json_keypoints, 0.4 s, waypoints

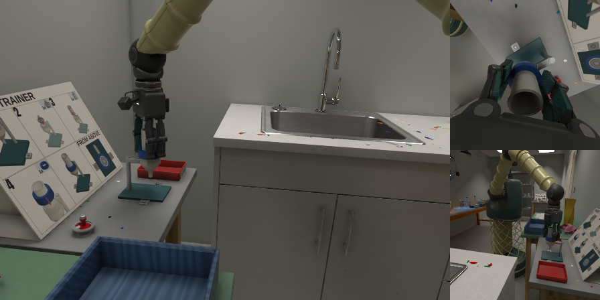R 881 -356 130, 0 1 -100, 97 -24 0, 56. Camera 215 171 404, 59 -74 -31, -77 -63 4
{"arm": {"points": [880.8, -356.3, 249.8, 843.8, -346.3, 129.9, 917.7, -364.9, 129.7]}}

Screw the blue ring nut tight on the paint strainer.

{"arm": {"points": [880.5, -357.2, 251.3, 866.0, -326.1, 131.5, 894.1, -387.1, 131.1]}}
